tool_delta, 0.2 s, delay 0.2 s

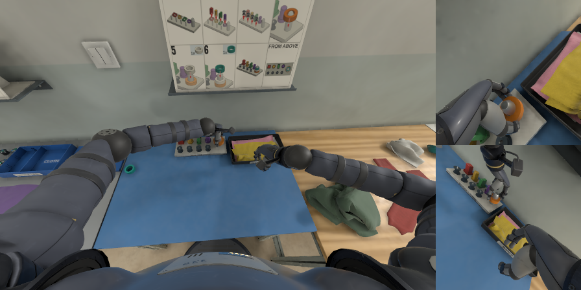R 188 550 328, 0 100 0, -28 0 96, 39, tips 15 20 125, 24 74 126, 6 74 126, -10 40 66, -21 39 59. L 4 603 507, 7 100 -2, -21 0 -98, 51, tips 15 -13 125, 24 -78 125, 6 -78 125, -10 -43 56, -22 -42 50. Base. Head 0 52. Camera 658, 0 79 62, 100 0 0

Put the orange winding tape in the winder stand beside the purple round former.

R500500500500500500501t500500500l500500500 L499500510500500500485t501485499i498507499m500507498r500500500l500500500 B500500500 E500500
